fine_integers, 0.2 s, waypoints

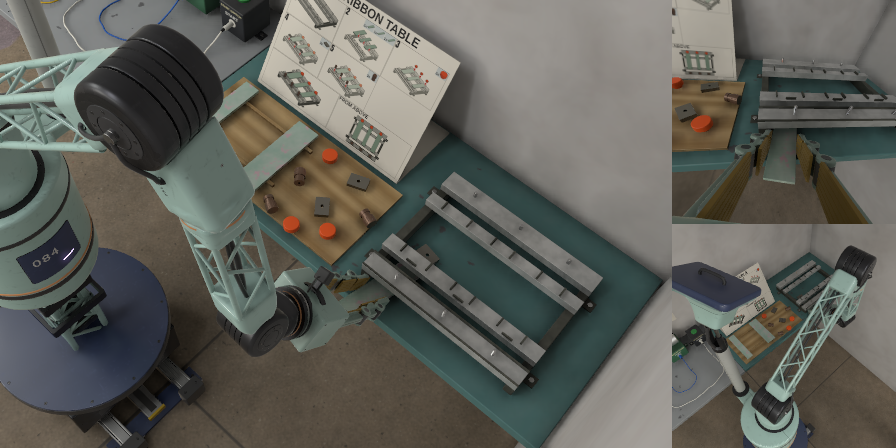R 689 347 33, 14 74 -66, 98 -18 0, 48. Base. Camera 1012 -201 1349, -31 41 -86, 74 67 5
68859,34668,3329,-18923,-15686,-8598,4814,0,0,0

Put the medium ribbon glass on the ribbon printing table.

68423,32630,3427,-18903,-15672,-8617,3465,-56,0,0
